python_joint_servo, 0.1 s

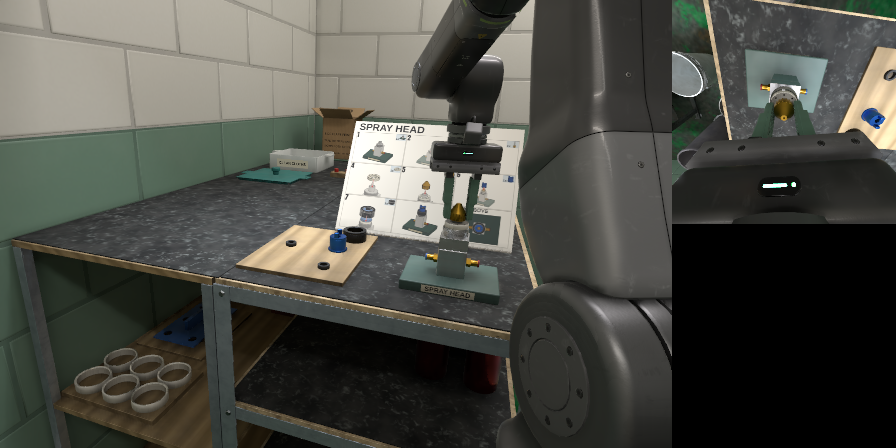R joints 4 30 86 0 65 -167, 528 -99 1048, 0 0 -100, 29 96 0, 27. Torso joints 491. Base. Camera -134 236 1237, 94 -16 -30, -16 -99 3
arm.servo_j([0.073, 0.515, 1.494, 0.001, 1.134, -2.923])
arm.gripper.move(0.027)
torso.move(0.491)
base.move(0.000, 0.000, 0.000)

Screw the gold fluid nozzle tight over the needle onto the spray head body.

arm.servo_j([0.073, 0.509, 1.489, 0.001, 1.143, -2.924])
arm.gripper.move(0.000)
